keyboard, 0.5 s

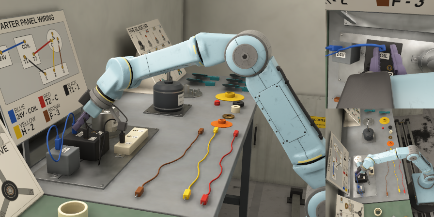R -228 396 1140, -66 75 0, 0 0 100, 22. Base. Camera 481, 0 29 96, 100 0 0

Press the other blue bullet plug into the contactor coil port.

> d15 r68 s1 i1
